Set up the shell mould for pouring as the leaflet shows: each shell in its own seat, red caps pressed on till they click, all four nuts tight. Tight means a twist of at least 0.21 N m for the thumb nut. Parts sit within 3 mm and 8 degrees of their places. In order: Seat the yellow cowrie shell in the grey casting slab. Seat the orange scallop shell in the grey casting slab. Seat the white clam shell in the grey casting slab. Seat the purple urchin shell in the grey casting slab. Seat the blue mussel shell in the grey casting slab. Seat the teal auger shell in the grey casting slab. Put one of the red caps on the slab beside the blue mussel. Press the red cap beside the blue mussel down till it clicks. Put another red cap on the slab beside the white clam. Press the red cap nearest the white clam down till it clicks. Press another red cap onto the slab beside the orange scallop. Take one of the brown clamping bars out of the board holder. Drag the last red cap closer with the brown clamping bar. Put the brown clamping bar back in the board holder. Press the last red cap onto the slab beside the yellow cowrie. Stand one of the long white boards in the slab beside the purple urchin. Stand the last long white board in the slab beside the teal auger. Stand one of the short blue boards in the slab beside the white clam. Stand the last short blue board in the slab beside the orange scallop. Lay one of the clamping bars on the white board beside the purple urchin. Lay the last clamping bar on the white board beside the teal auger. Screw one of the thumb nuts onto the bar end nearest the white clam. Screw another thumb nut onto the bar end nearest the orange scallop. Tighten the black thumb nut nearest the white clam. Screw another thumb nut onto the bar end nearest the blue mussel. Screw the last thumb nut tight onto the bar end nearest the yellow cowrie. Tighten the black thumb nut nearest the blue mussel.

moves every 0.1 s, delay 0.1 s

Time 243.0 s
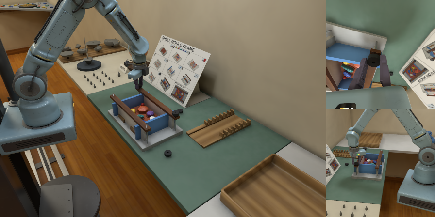C533 R469641513500600500550500586029e424529482

R503501498500527500500
R503501497500528500500
R502501497500528500500
R502501497500527500500
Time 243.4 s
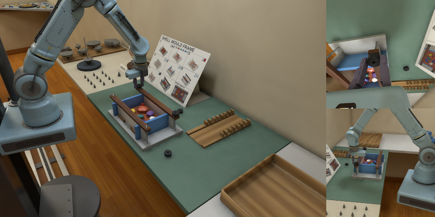C533 R470641512500600500581500558029e423529485

R502501497500527500500
R501501497500527501500
R501501496500527501500
R500501496500527501500
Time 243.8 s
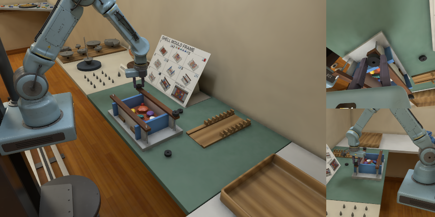C533 R471641511500600500598499520029e421529489

R500501496499527500500
R500501496499527501500
R499502496500528501500
R499501496500528500500
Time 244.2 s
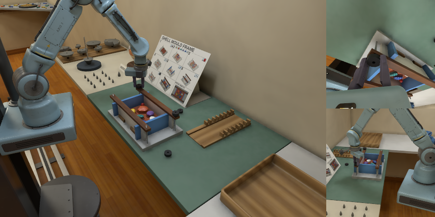C533 R471641509500600500598500480029e419529492

R498501497499527500500e497500506
R499501498499521500500
R499502498500514501500
R499501498500511500500
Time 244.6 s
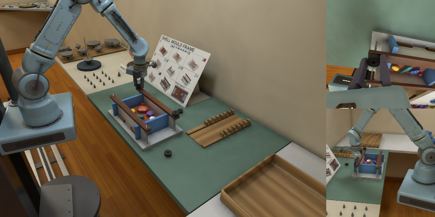C533 R471641508500600500584499445029e418529495

R499501499500510500500
R499501499500509500500
R500501499500510500500
R499501499500516500500
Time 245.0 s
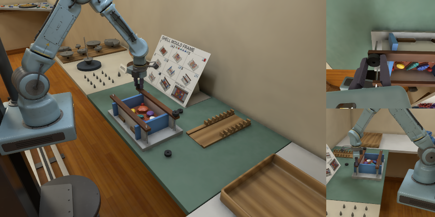C533 R470641508500600500574500433028e417529496

R498501498499523500500
R497501497499527500500
R497501497499528500500
R501500501500489500500
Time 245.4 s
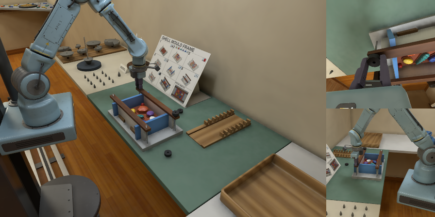C533 R469641507500600500551500414027e415529499

hold
hold
hold
hold
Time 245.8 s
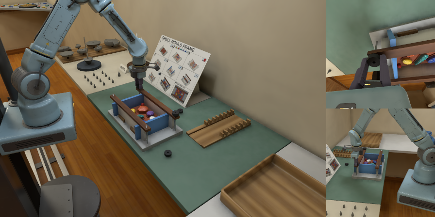C533 R470641507500600500558500418027e415529498

R500500500500504500500
R500500500500508500500
R500500500500507500500
R500500500
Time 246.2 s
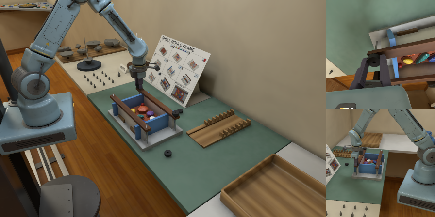C533 R469641507500600500554500416027e415529499

hold
hold
R500500500500502500510
R500500500500502500509
hold
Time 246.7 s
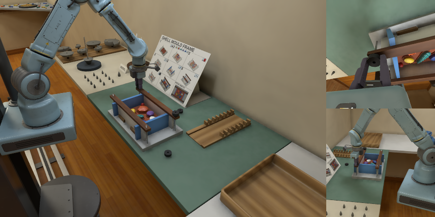C533 R469641507500600500552500415027e415529499

hold
R500494499
R501483498
R502480496500496500500
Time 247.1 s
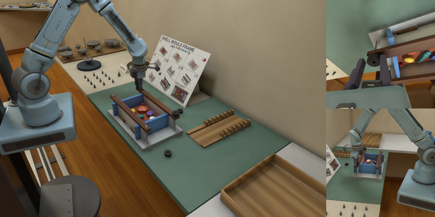C533 R469640507500600500551500414036e414529499

R504488494500488500500
R507497489500476500500
R510499484501463500500
R512499481501454500500
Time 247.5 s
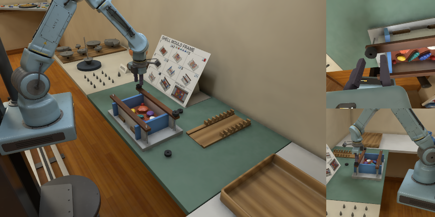C533 R471635504500600500567500425036e413526494

R514500478500449500500e517498469
R515500476500447500500e517500468
R515500475501447500500e515501469
R514500476501448500500e514501471
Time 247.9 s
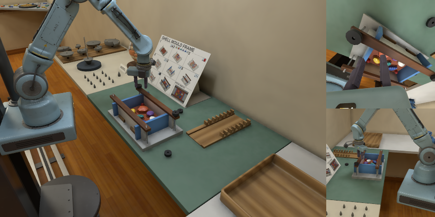C533 R477635494500600500600500491036e420525482

R515500476500447499500e513502471
R515500475500446499500
R515500475500447500500
R515499475500447500500
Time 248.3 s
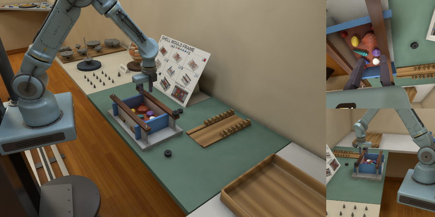C533 R483635484500600500576500565036e426526469

R514500476500448500500
R514500477501449499500
R515500477501449500500
R514499476500450500500
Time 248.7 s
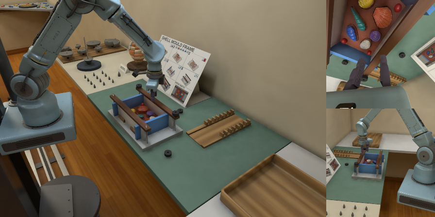C533 R490635473500600500507500600036e430529456

R513500477500451499500
R513500478500452499500
R514500478500452500500e507511470
R514500478500452500500e507514466
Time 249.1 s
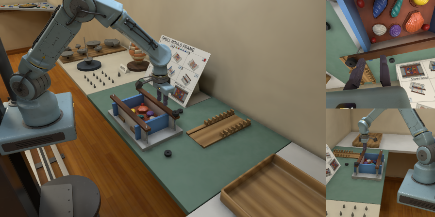C533 R496635463500600500437500578036e434532444

R513500477501453500500
R513500478501453499500
R513500479500454499500
R513500479500454500500
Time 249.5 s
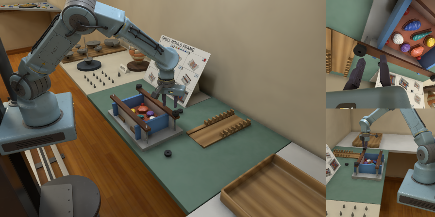C533 R502635453500600500401500517036e436538431

R511500482500461500500
R508500486500473500500
R504500493500485500500
R502500498500493500500
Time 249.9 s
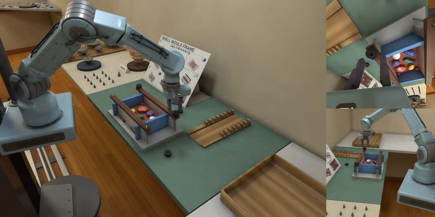C533 R506635446500600500408500461036e438543424

R500500500
hold
hold
R501503500
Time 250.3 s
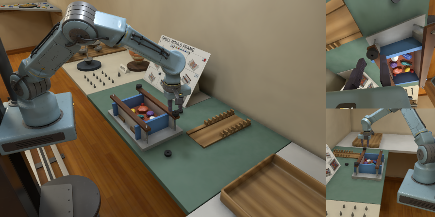C533 R507635445500600500410500455036e438543423

R502507500
R502510500
R501511500
R502509501
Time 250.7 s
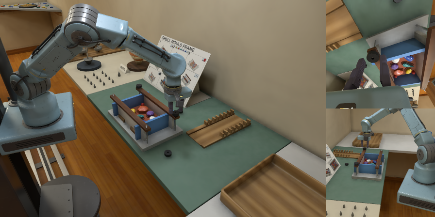C533 R507638445500600500410500456036e439545423

R503505501500499499500
R502502501
hold
hold
R500500500500500500464
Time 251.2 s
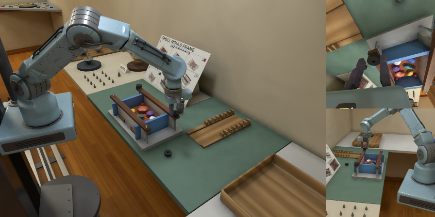C533 R508640445500600500411500455036e441546423

hold
hold
hold
hold
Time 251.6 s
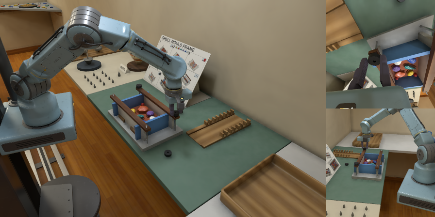C533 R508640445501600500411501455029e441547423

hold
R498500502500522501500e500499503
R498501505500544501500
R499501506500552501500
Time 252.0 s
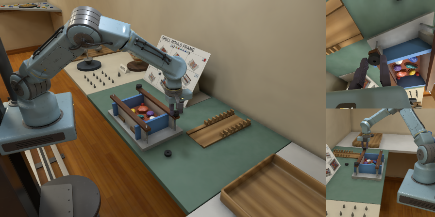C533 R508640446500600500406500467029e441546424

R501501506500552501500
R502501506500553501500
R504501506500554501500
R506501505500556501500
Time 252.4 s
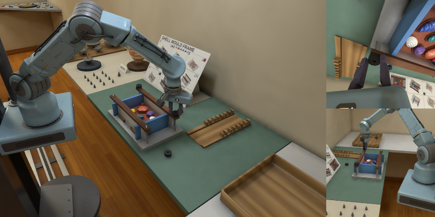C533 R508640449500600500410500544029e441543431

R508501504500557500500
R509501502500554500500e505501515
R509501500500547500500
R508502499500539500500
